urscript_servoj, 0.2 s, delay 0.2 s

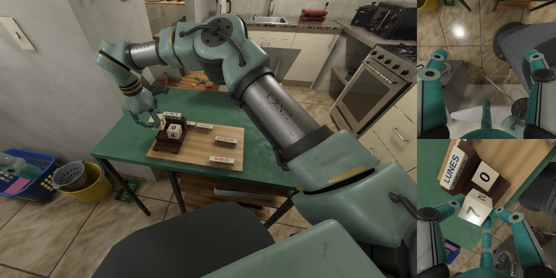R joints 110 -5 -118 60 -96 98 54, 581 24 146, 9 -16 -98, -89 42 -15, 33, tips 0 -52 146, 9 6 146, -9 6 146. L joints -11 132 47 125 -73 106 -67, 288 255 342, 0 0 -100, 0 -100 0, 142, tips 0 82 147, 71 -41 147, -71 -41 147. Torso joints 344. Base. Head -19 47. Camera 101 -24 528, 64 -23 -73, -33 -94 0
servoj([1.9248, -0.0947, -2.0570, 1.0506, -1.6748, 1.7023, 0.9489]) # right
rq_move(195) # right
set_thumb([0.000, -0.052, 0.146]) # right
set_index([0.009, 0.006, 0.146]) # right
set_middle([-0.009, 0.006, 0.146]) # right
servoj([-0.1963, 2.3063, 0.8235, 2.1795, -1.2766, 1.8426, -1.1754]) # left
rq_move(0) # left
set_thumb([0.000, 0.082, 0.147]) # left
set_index([0.071, -0.041, 0.147]) # left
set_middle([-0.071, -0.041, 0.147]) # left
set_torso([0.344])
set_base([0.000, 0.000, 0.0000])
set_head([-0.3353, 0.8150])

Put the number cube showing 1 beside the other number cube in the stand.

servoj([1.8376, -0.1049, -2.0819, 1.0024, -1.7103, 1.6374, 1.0342]) # right
rq_move(223) # right
set_thumb([0.000, -0.046, 0.146]) # right
set_index([0.010, 0.003, 0.146]) # right
set_middle([-0.010, 0.003, 0.146]) # right
set_base([0.000, 0.000, 0.0004])
set_head([-0.3343, 0.8151])
